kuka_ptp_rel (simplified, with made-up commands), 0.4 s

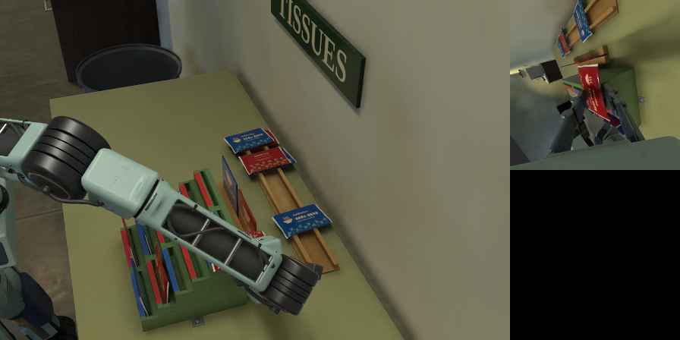R joints 55 68 25 61 17 91 -43, 498 -208 159, -1 82 -58, 0 -58 -82, 42. Torso joints 431. Base. Camera 274 -968 971, 25 75 -61, 95 -32 -1

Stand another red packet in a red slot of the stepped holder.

PTP_REL {A1 0.31, A2 -2.61, A3 0.46, A4 1.55, A5 0.62, A6 0.67, A7 0.93}
